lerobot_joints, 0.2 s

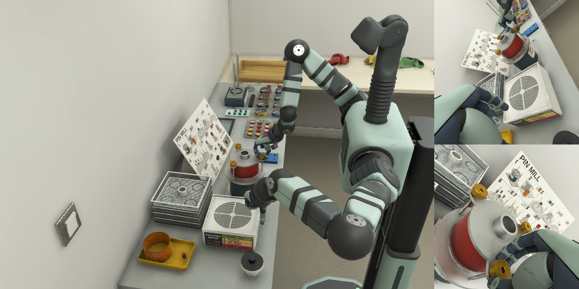R joints 134 15 26 138 51 29 39, 414 -228 212, -1 -1 -100, 90 -43 0, 20, tips 11 23 104, 20 55 105, 5 56 105, -9 35 48. L joints 132 72 56 132 48 -13 -85, 389 198 293, 0 0 -100, -49 87 0, 41, tips 13 -2 104, 12 -76 106, 5 -37 63, -8 -34 56. Torso joints 817. Base. Camera 303 1049 1118, 19 -81 -55, -98 -20 -5
{"right_j1.pos": 133.8, "right_j2.pos": 15.3, "right_j3.pos": 25.6, "right_j4.pos": 138.1, "right_j5.pos": 51.1, "right_j6.pos": 28.8, "right_j7.pos": 39.0, "right_grip.pos": 24, "right_thumb_x.pos": 11.5, "right_thumb_y.pos": 23.1, "right_thumb_z.pos": 103.9, "right_index_x.pos": 20.0, "right_index_y.pos": 54.7, "right_index_z.pos": 105.3, "right_middle_x.pos": 4.9, "right_middle_y.pos": 55.9, "right_middle_z.pos": 104.6, "right_ring_x.pos": -8.6, "right_ring_y.pos": 35.2, "right_ring_z.pos": 47.5, "left_j1.pos": 131.9, "left_j2.pos": 71.8, "left_j3.pos": 55.5, "left_j4.pos": 131.9, "left_j5.pos": 48.2, "left_j6.pos": -12.6, "left_j7.pos": -85.4, "left_grip.pos": 51, "left_thumb_x.pos": 12.9, "left_thumb_y.pos": -2.4, "left_thumb_z.pos": 104.4, "left_index_x.pos": 12.5, "left_index_y.pos": -75.8, "left_index_z.pos": 105.6, "left_middle_x.pos": 5.1, "left_middle_y.pos": -36.6, "left_middle_z.pos": 62.5, "left_ring_x.pos": -8.4, "left_ring_y.pos": -34.0, "left_ring_z.pos": 55.5, "t1.pos": 817.1, "forward.pos": 0.0, "left.pos": 0.0, "turn_left.pos": 0.0}

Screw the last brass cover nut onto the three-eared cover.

{"right_j1.pos": 131.5, "right_j2.pos": 5.3, "right_j3.pos": 29.7, "right_j4.pos": 131.1, "right_j5.pos": 59.4, "right_j6.pos": 9.4, "right_j7.pos": 67.2, "right_grip.pos": 6, "right_thumb_x.pos": 16.4, "right_thumb_y.pos": 41.1, "right_thumb_z.pos": 97.9, "right_index_x.pos": 18.2, "right_index_y.pos": 44.1, "right_index_z.pos": 101.8, "right_middle_x.pos": 4.8, "right_middle_y.pos": 48.7, "right_middle_z.pos": 101.9, "right_ring_x.pos": -8.6, "right_ring_y.pos": 36.2, "right_ring_z.pos": 46.5, "left_j1.pos": 131.9, "left_j2.pos": 71.7, "left_j3.pos": 55.5, "left_j4.pos": 131.8, "left_j5.pos": 48.2, "left_j6.pos": -12.6, "left_j7.pos": -85.4, "left_grip.pos": 51, "left_thumb_x.pos": 12.6, "left_thumb_y.pos": -2.5, "left_thumb_z.pos": 104.0, "left_index_x.pos": 12.6, "left_index_y.pos": -75.3, "left_index_z.pos": 105.6, "left_middle_x.pos": 5.1, "left_middle_y.pos": -36.6, "left_middle_z.pos": 63.2, "left_ring_x.pos": -8.4, "left_ring_y.pos": -34.0, "left_ring_z.pos": 54.8, "t1.pos": 817.0, "forward.pos": 0.0, "left.pos": 0.0, "turn_left.pos": 0.0}
